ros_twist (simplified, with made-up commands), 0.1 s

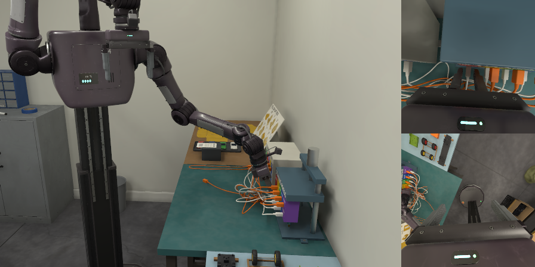R 442 36 592, 0 0 -100, 0 -100 0, 110. L 394 616 84, 21 34 -92, 86 -51 0, 26. Base. Camera 1366 -211 706, -85 44 -29, 45 89 0

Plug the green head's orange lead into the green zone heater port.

right_twist: {linear: {x: 0.000, y: 0.000, z: 0.000}, angular: {x: 0.00, y: 0.00, z: 0.00}}
right_gripper: {position: 0.110}
left_twist: {linear: {x: -0.016, y: -0.029, z: 0.064}, angular: {x: 0.00, y: 0.00, z: 0.00}}
left_gripper: {position: 0.026}
cmd_vel: {linear: {x: 0.000, y: 0.000}, angular: {z: 0.00}}
